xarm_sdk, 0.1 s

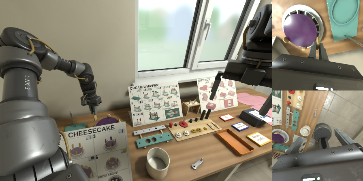R 527 1 1168, 0 0 -100, 0 -100 0, 110. L 368 626 896, 0 0 -100, -45 89 0, 11. Base. Camera 120 59 1358, 67 57 -47, 64 -77 0
right.set_servo_cartesian([527.3, 1.3, 1167.7, 179.9, 0.0, 0.0])
right.set_gripper_position(850)
left.set_servo_cartesian([368.1, 626.4, 895.8, 179.9, -0.2, -153.4])
left.set_gripper_position(82)
base.move(0.0, 0.0, 0.0)

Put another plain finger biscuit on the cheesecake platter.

right.set_servo_cartesian([527.3, 1.1, 1167.7, 180.0, 0.0, 0.0])
left.set_servo_cartesian([367.6, 626.5, 896.3, 180.3, -0.2, -153.3])
left.set_gripper_position(74)
